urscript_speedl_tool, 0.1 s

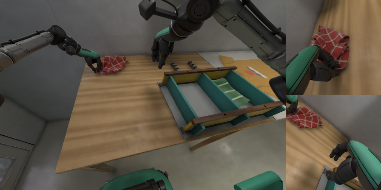R 74 198 344, 0 100 1, -22 -1 98, 35, tips 14 22 124, 24 72 125, 7 72 125, -10 41 66, -21 39 59. L -252 355 483, 0 100 0, -77 0 -64, 0, tips 16 -38 126, 25 -51 126, 6 -52 126, -10 -40 63, -21 -40 57. Base. Head -14 33. Camera 1151, 5 76 65, 100 -7 0

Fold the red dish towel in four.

speedl(in_tool([0.000, 0.000, 0.000, 0.00, 0.00, 0.00]), a=5) # right
rq_move(161) # right
set_thumb([0.000, 0.000, 0.000]) # right
set_index([0.000, 0.000, 0.000]) # right
set_middle([0.000, 0.000, 0.000]) # right
set_ring([0.000, 0.000, 0.000]) # right
set_little([0.000, 0.000, 0.000]) # right
speedl(in_tool([0.000, 0.000, 0.000, 0.00, 0.00, 0.00]), a=5) # left
rq_move(253) # left
set_thumb([0.000, 0.000, 0.000]) # left
set_index([0.000, 0.000, 0.000]) # left
set_middle([0.000, 0.000, 0.000]) # left
set_ring([0.000, 0.000, 0.000]) # left
set_little([0.000, -0.010, -0.005]) # left
set_base([0.000, 0.000, 0.00])
set_head([0.00, 0.00])
